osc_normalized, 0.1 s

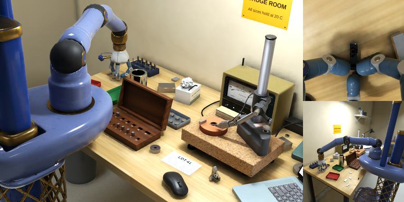R 588 343 2, 0 0 -100, 82 58 0, 10, tips 0 -13 132, 11 7 132, -11 6 131. Base. Camera -696 -1092 942, 63 60 -48, 70 -71 3

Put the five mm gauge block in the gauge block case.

[-0.009, 0.003, 0.016, 0.000, 0.000, 0.000, 0.87, 0.000, 0.000, 0.000, 0.000, 0.000, 0.000, 0.000, 0.000, 0.000, 0.000, 0.000, 0.000]
